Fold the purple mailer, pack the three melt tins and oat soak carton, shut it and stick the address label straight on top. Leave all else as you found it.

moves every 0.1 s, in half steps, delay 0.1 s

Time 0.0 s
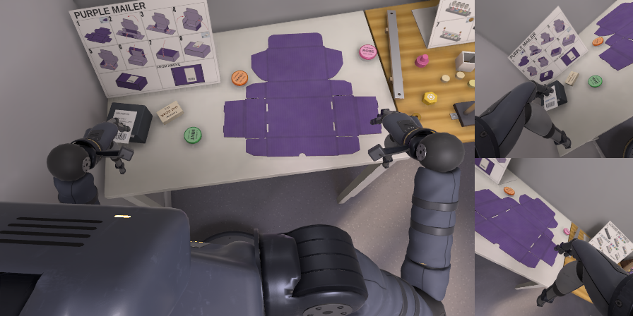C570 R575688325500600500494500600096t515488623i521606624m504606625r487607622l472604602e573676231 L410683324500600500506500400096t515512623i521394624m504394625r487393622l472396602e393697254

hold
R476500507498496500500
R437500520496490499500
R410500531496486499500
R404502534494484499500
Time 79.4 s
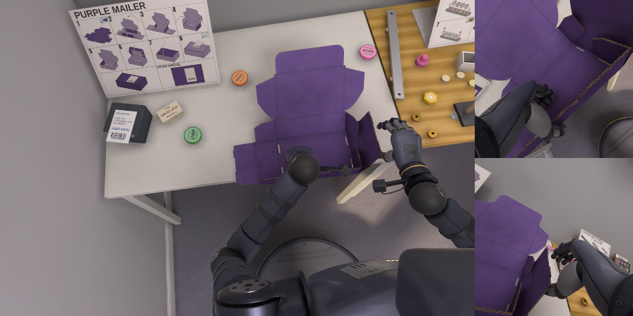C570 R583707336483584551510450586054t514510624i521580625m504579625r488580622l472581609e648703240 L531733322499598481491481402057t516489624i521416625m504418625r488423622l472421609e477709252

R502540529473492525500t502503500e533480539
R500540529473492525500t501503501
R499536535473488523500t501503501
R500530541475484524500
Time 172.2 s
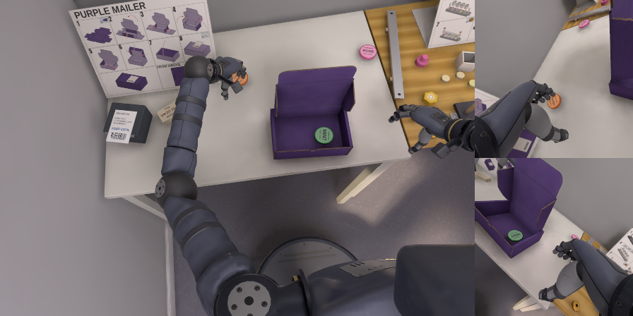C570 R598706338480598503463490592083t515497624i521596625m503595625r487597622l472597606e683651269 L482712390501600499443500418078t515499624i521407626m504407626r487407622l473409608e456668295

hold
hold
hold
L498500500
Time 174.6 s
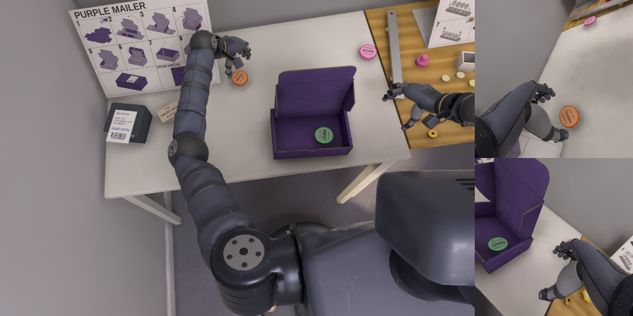C570 R597706356480598503463490592083t515497624i521596625m503595625r487597622l472597606e681650286 L483718410501600500439500421078t515499624i521407626m504407626r487407622l473409608e458669314

L498556498500502502500t500496500i500503500m500505500r500504500
L498552498i500503500l500504501
L500542500t500497500i500503500m500505500r500504500l500506501
L500532500t500496500i500503500m500505500r500504500l500506500
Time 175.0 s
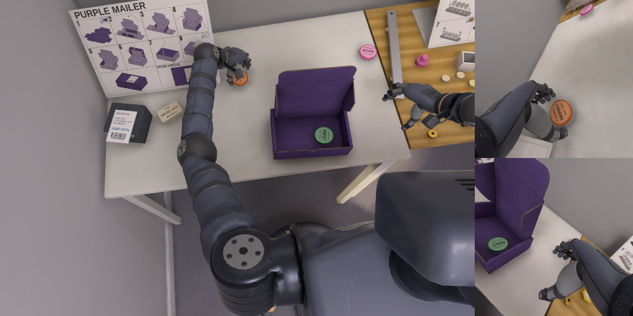C570 R597706355480598503463490592083t515497624i521596625m503595625r487597622l472597606e681650286 L483730409500600499438500421070t515495625i521409626m504411626r487410622l473410609e462672315

L500516500i500503500m500505500r500504500l500505500
Lt499497500i500504500m500505500r500504500l500504500
Lt499497500m500505500r500504500l500505500
Lt500496500i500504500m500506500r500505500
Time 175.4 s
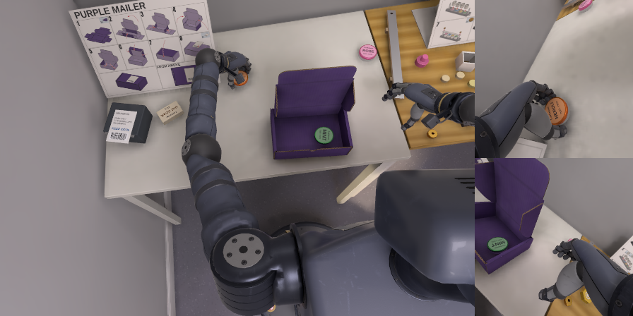C570 R597706355480598503463490592083t515497624i521596625m503595625r487597622l472597606e681650286 L483734410500600499438500421060t515491625i521414626m504418626r487415622l473418609e464672315

Li500504500m500506500r500505500l500504500
Lt500501500i500504500m500501500r500505500l500505500
Li500505500m500500499r500505500
Li500505500r500505500l500504500
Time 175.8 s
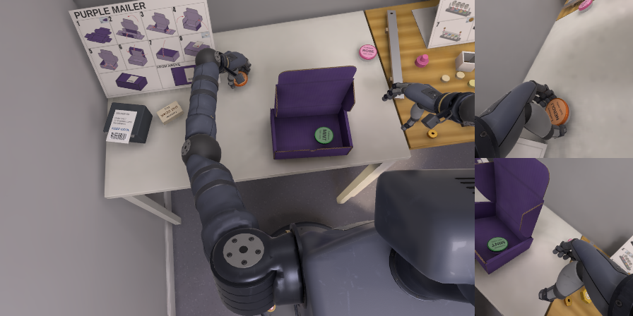C570 R597706356480598503463490592083t515497624i521596625m503595625r487597622l472597606e681650286 L482734410500600499438500421056t515490625i521418626m504421626r487421622l473423609e464672315

Li500500499m500501500l499500500
Lt500494500i500501500m500502500l500498500
Lt501488499i500503499m500504499
Lt501486499i499506500
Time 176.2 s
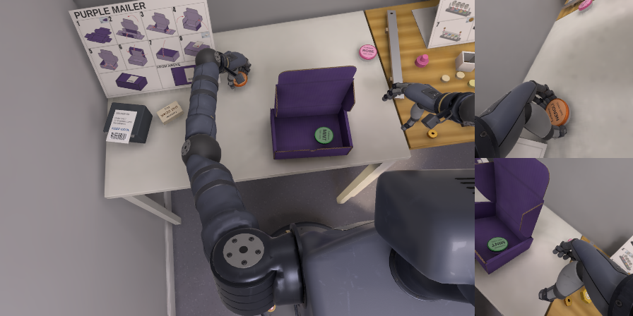C570 R597706356480598503463490592083t515497624i521596625m503595625r487597622l472597606e681650286 L482734410500600499438499421056t515491625i521419625m504421626r487425622l473425609e464672315

L500494500i499507499m500504499
L498472500502500500500t500487499i499509499m501507499r500502499l500502500
L493446496i500509499
L481430484
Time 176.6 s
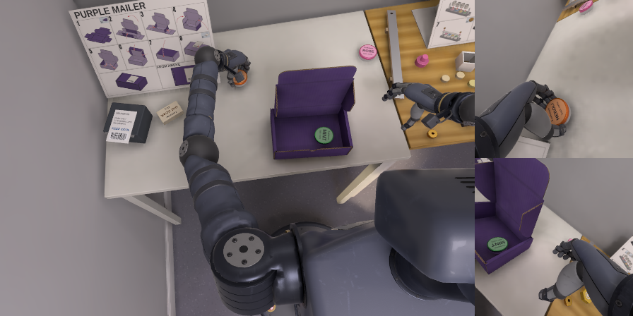C570 R597706356480598503463490592083t515497624i521596625m503595625r487597622l472597606e681650286 L482729409500600500438500421053t515489625i521420625m504421625r487427621l473425609e461672314

L469424473500498498500m500506499
L467430461500496498500
L473440452500494500500e433496456
L485460440498490500500
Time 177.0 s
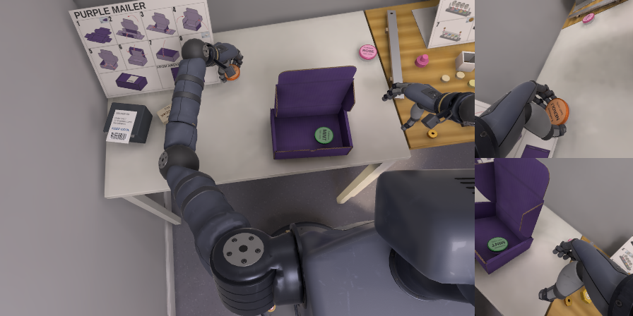C570 R596706356480598503463490592083t515497624i521596625m503595625r487597622l472597606e681651286 L476714402500600501441501420053t515489625i521420625m504422625r487427621l473426609e448671305

L498478428498486500500
L509492422500486500500
L518498420500484500500
L529500414498484498500
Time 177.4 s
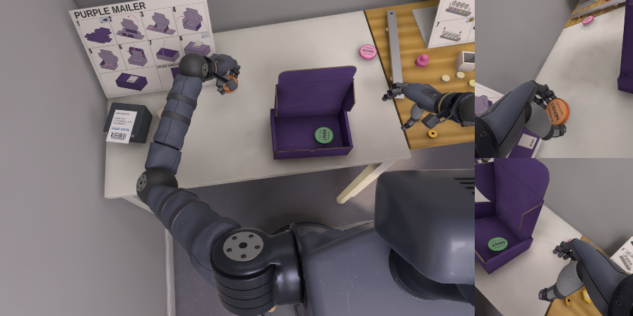C570 R596706355480598503463490592083t515497624i521596625m503595625r487597622l472597606e681651286 L477711386499600501450501413053t515489625i521420625m504422625r487427621l473426609e437675292

L537498405498484498500
L540498402500484500500
L542498404500484500500
L543500409498484500500
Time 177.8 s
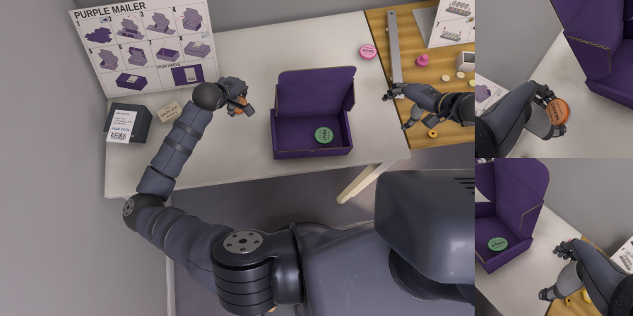C570 R597706355480598503463490592083t515497624i521596625m503595625r487597622l472597606e681651286 L485711365500600501461501408053t515489625i521420625m504422625r487427621l473426609e430677278

L542500413498484500500
L541500416498486500500
L541500418498486500500
L547500426498486500500
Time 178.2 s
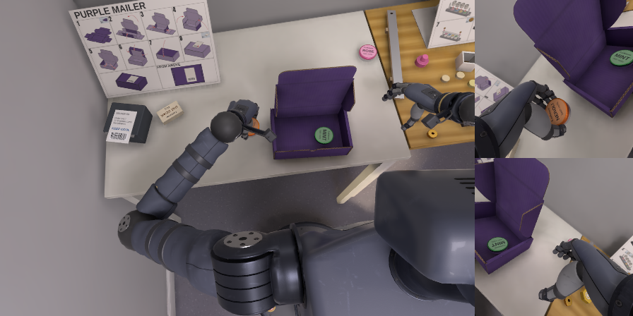C570 R597706356480598503463490592083t515497624i521596625m503595625r487597622l472597606e681651286 L494711347500600501472501404053t515489625i521420625m504422625r487427621l473426609e429679269

L557500438500486500500
L566500456500484500500
L575500470498484500500
L585500484498486500500
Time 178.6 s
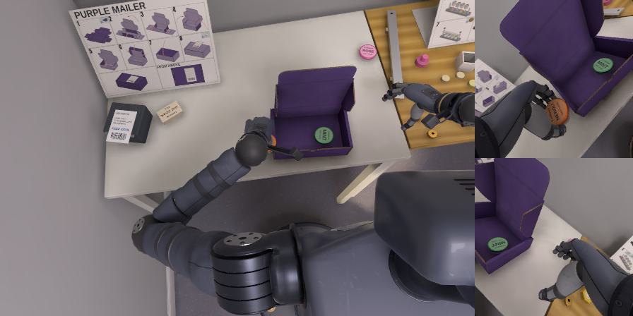C570 R596706355480598503463490592083t515497624i521596625m503595625r487597622l472597606e681651286 L505711337500600501482501402053t515489625i521420625m504422625r487427621l473426609e434686270

L591500496500486500500
L593500502500486500500
L592500508500486500500
L587504522500490500500e592520551
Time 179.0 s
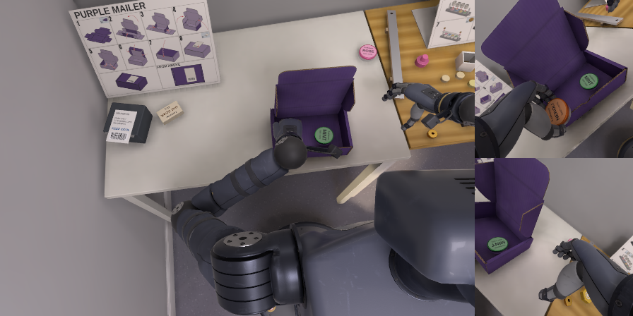C570 R597706355480598503463490592083t515497624i521596625m503595625r487597622l472597606e681651286 L527711337500600501494501400053t515489625i521420625m504422625r487427621l473426609e459699283

L583508535500494500500e582506549
L576512548
L571516553500500500500
L560524549
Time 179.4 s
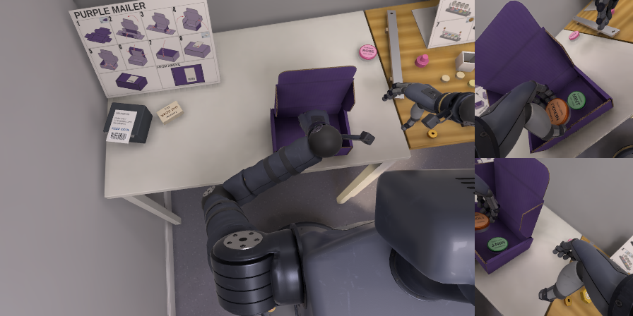C570 R597706356480598503463490592083t515497624i521596625m503595625r487597622l472597606e681650286 L542713345500600500497500400053t515489625i521420625m504422625r487427621l473426609e472700290

L547532540
L526546524
L506556509t500490499i500506499m500504499
L498550502t500497500i500502500m500501500
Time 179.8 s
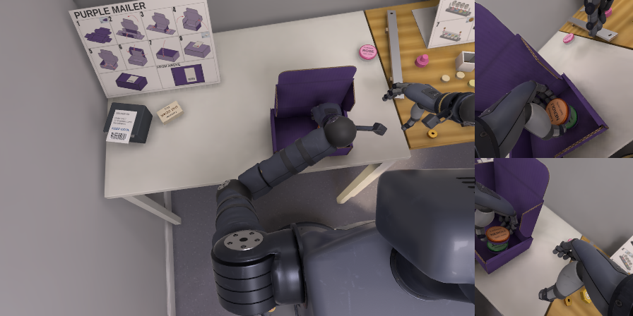C570 R597706356480598503463490592083t515497624i521596625m503595625r487597622l472597606e681650286 L551723352500600500497500400053t515489625i521420625m503422625r487427621l473426609e481701293

L496534499t500501500i500499500m500499500r500499500l500499500
L498518500t500502500i500498500m500498500r500497500l500497500
L500506500t500503500i500496500m500497500r500496500l500496500
Lt500504500i500496500m500496500r500495500l500495500
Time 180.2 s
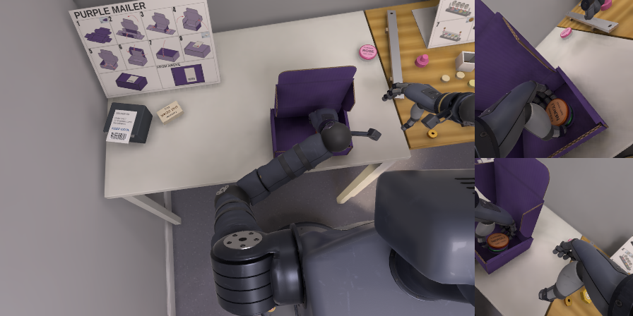C570 R597706355480598503463490592083t515497624i521596625m503595625r487597622l472597606e681650286 L550728352500600500497500400058t515492625i521418625m503419625r487425621l473423609e480702291

Lt500505500i500493500m500491500r500486500l500487500
Lt500503500
Ll500492499
L500492500t500502500i500497500m501497500r500495500l500496498
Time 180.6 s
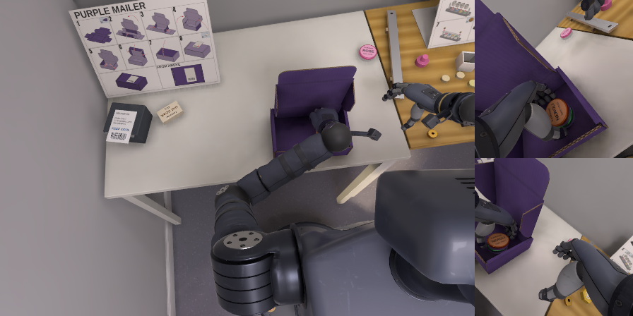C570 R597706355480598503463490592083t515497624i521596625m503595625r487597622l472597606e681650286 L550728352500600501497501400070t515496625i522412625m503411625r487412621l473410609e480702291

L498458498e500490518
L495426493e501484527
L474430476m500499500l499497499e485490511
L451454458t500499500e462498488
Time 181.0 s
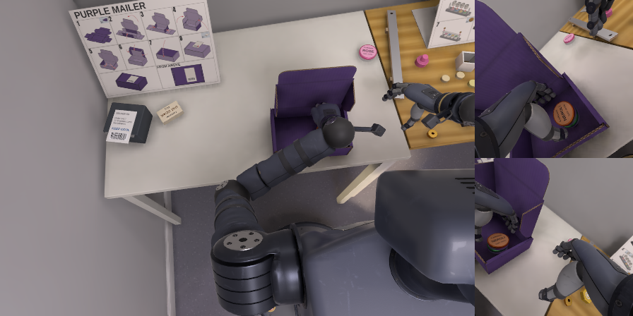C570 R597706356480598503463490592083t515497624i521596625m503595625r487597622l472597606e681650286 L548716350500600501496501400074t515498625i522409625m504409625r487409621l474410609e479700294

L433474446e443504470
L424480444t501500500i499501500r500501500l499499500e432502462
L418488451498496500500t500496500i499503500m500502500e427498457
L413492464500492502500t501500500i500501500m500500499
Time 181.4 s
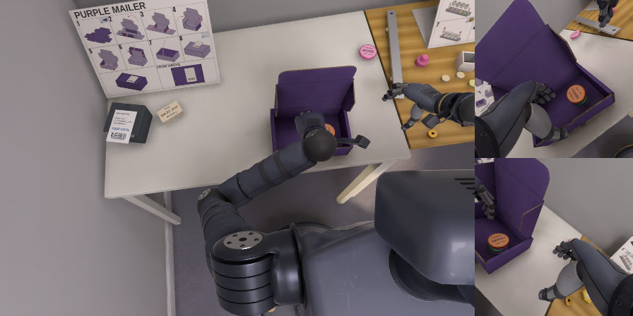C570 R596706355480598503463490592083t515497624i521596625m503595625r487597622l472597606e681650286 L533712339500600501498501400072t515497625i521410625m504409625r487409621l472409608e465700286

L408498480500490502500t500495500i500503500m500502500
L404500491498488500500t500501500i500499500m500501500
L400500498498486500500
L401500505500486500500
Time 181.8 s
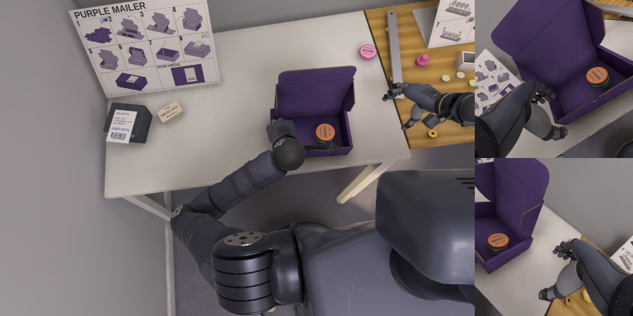C570 R597706355480598503463490592083t515497624i521596625m503595625r487597622l472597606e681650286 L512711336500600500506500400070t515495625i521411625m504411625r487409621l472409608e449696275

L406500512500486500500m500499500e433464460
L408500520500484502500e439460467
L410500533500484502500
L413502540500484500500
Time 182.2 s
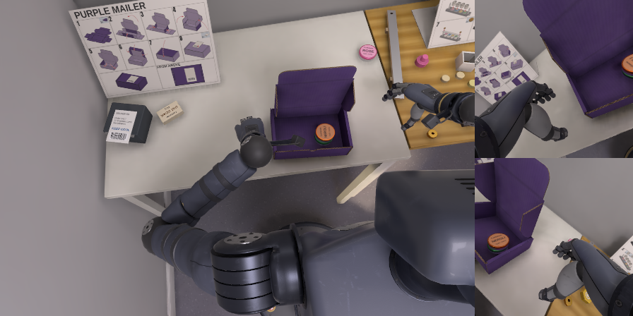C570 R597706355480598503463490592083t515497624i521596625m503595625r487597622l472597606e681650286 L492711340500600500517500402071t515496625i521410625m504410625r487409621l472409608e436688268

L413502546500484500500
L414502550502484500500
L416500553502484500500
L416500553500484500500
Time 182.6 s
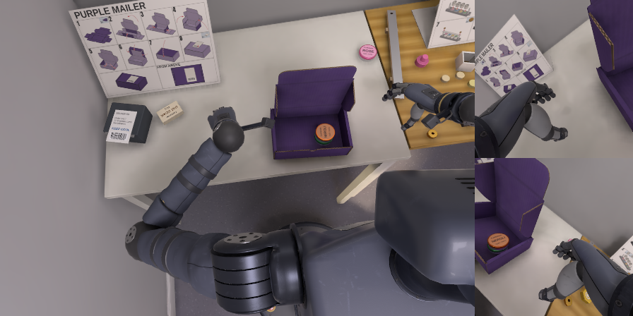C570 R596706355480598503463490592083t515497624i521596625m503595625r487597622l472597606e681650286 L474712350500600500529500404071t515496625i521410625m504410625r487409621l472408608e430683266

L416500553500484500500
L416502551502484502500
L414502550502484502500
L416502551500484500500
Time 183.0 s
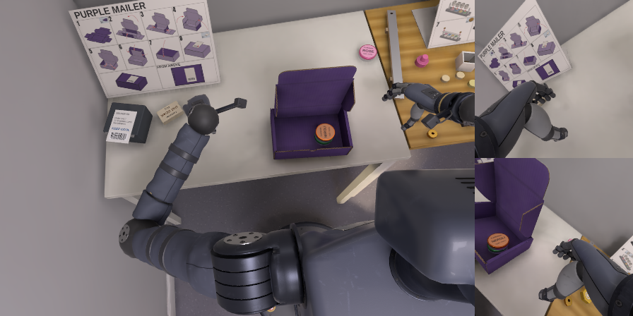C570 R596706355480598503463490592083t515497624i521596625m503595625r487597622l472597606e681650286 L458712360500600500539500408071t515496625i521410625m504410625r487409621l472408608e429680267

L416500553500484500500
L418502551502486500500
L421506549502486500500e501488527
L426514544500486502500
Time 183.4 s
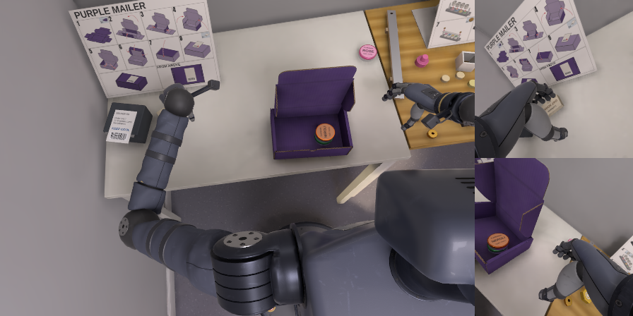C570 R597706356480598503463490592083t515497624i521596625m503595625r487597622l472597606e681650286 L440713371500600500549500413071t515496625i521410625m504410625r487409621l472408608e429679272

L437526538500490502500
L451540531502494500500
L461550523
L470554518
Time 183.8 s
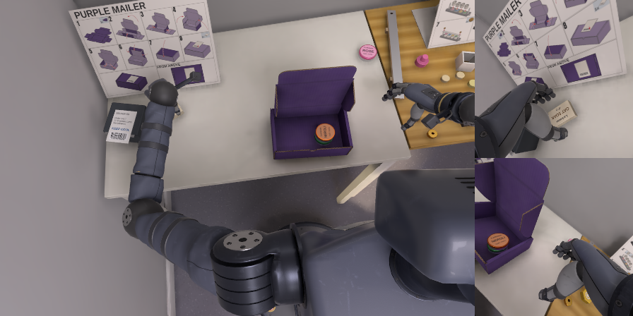C570 R597706356480598503463490592083t515497624i521596625m503595625r487597622l472597606e681650286 L426721379500600500554500416071t515496625i521410625m504410625r487409621l472408608e432678278

L484536511
L493512503
hold
hold
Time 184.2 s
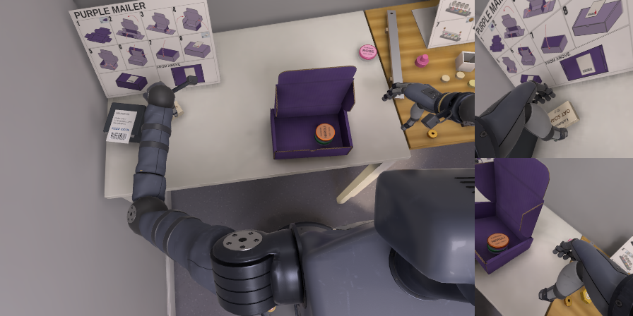C570 R597706356480598503463490592083t515497624i521596625m503595625r487597622l472597606e681650286 L424725381500600500554500416071t515496625i521410625m504410625r487409621l472408608e433679279

L500524498t500497500i500505500m500504500r500505500l500504501
L498548498t500496500m500505500l500505501
L500550498t500496500i500505500m500505500r500505500l500505500
L500532500t500496500i500505500m500505500r500505500l500504500
